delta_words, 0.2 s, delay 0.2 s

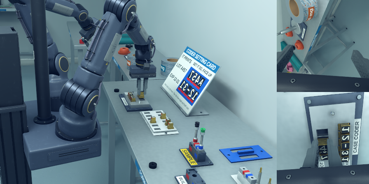R 38 544 1433, 0 100 0, -97 0 -24, 15. L -197 394 1793, 34 71 62, -62 66 -42, 110. Base. Camera 602, 1 36 93, 100 -4 0

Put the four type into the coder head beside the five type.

R down 8 close 7 L tipaway 0 B500500500
